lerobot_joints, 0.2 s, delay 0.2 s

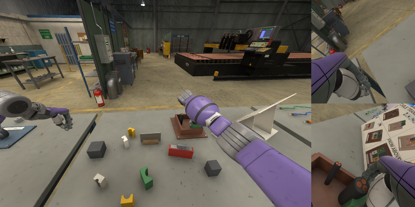R joints 89 18 -51 44 17 -103 103, 636 -305 71, 0 1 -100, -2 -100 -1, 53, tips 14 11 124, 24 79 126, 7 80 125, -11 43 56. L joints 78 67 -46 94 66 -67 20, 560 380 169, 0 0 -100, -100 4 0, 0, tips 15 -44 124, 24 -53 126, 6 -51 125, -10 -41 60. Torso joints 459. Base. Head -5 31. Camera 163 -8 520, 86 -7 -51, -8 -100 0
{"right_j1.pos": 88.7, "right_j2.pos": 17.8, "right_j3.pos": -51.0, "right_j4.pos": 44.1, "right_j5.pos": 16.9, "right_j6.pos": -103.5, "right_j7.pos": 102.8, "right_grip.pos": 55, "right_thumb_x.pos": 14.1, "right_thumb_y.pos": 11.4, "right_thumb_z.pos": 124.4, "right_index_x.pos": 23.7, "right_index_y.pos": 79.1, "right_index_z.pos": 125.5, "right_middle_x.pos": 6.6, "right_middle_y.pos": 79.9, "right_middle_z.pos": 125.3, "right_ring_x.pos": -10.6, "right_ring_y.pos": 43.0, "right_ring_z.pos": 56.1, "left_j1.pos": 77.6, "left_j2.pos": 67.2, "left_j3.pos": -46.0, "left_j4.pos": 94.3, "left_j5.pos": 65.5, "left_j6.pos": -67.0, "left_j7.pos": 19.8, "left_grip.pos": 0, "left_thumb_x.pos": 15.5, "left_thumb_y.pos": -43.8, "left_thumb_z.pos": 124.3, "left_index_x.pos": 23.6, "left_index_y.pos": -53.0, "left_index_z.pos": 125.6, "left_middle_x.pos": 5.9, "left_middle_y.pos": -51.1, "left_middle_z.pos": 125.1, "left_ring_x.pos": -9.9, "left_ring_y.pos": -41.5, "left_ring_z.pos": 60.1, "t1.pos": 459.3, "forward.pos": 0.0, "left.pos": 0.0, "turn_left.pos": 0.0, "pan.pos": -4.8, "tilt.pos": 30.9}

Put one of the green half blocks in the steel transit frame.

{"right_j1.pos": 88.7, "right_j2.pos": 17.6, "right_j3.pos": -51.0, "right_j4.pos": 43.6, "right_j5.pos": 16.8, "right_j6.pos": -103.0, "right_j7.pos": 102.8, "right_grip.pos": 42, "right_thumb_x.pos": 14.2, "right_thumb_y.pos": 10.2, "right_thumb_z.pos": 124.4, "right_index_x.pos": 23.6, "right_index_y.pos": 80.2, "right_index_z.pos": 125.5, "right_middle_x.pos": 6.7, "right_middle_y.pos": 80.9, "right_middle_z.pos": 125.3, "right_ring_x.pos": -10.6, "right_ring_y.pos": 43.1, "right_ring_z.pos": 56.1, "left_j1.pos": 77.6, "left_j2.pos": 67.1, "left_j3.pos": -46.0, "left_j4.pos": 94.2, "left_j5.pos": 65.5, "left_j6.pos": -67.0, "left_j7.pos": 19.8, "left_grip.pos": 0, "left_thumb_x.pos": 15.6, "left_thumb_y.pos": -47.1, "left_thumb_z.pos": 123.1, "left_index_x.pos": 23.2, "left_index_y.pos": -51.2, "left_index_z.pos": 124.7, "left_middle_x.pos": 5.7, "left_middle_y.pos": -49.0, "left_middle_z.pos": 124.2, "left_ring_x.pos": -9.9, "left_ring_y.pos": -41.6, "left_ring_z.pos": 60.1, "t1.pos": 459.3, "forward.pos": 0.0, "left.pos": 0.0, "turn_left.pos": 0.0, "pan.pos": -4.8, "tilt.pos": 30.9}
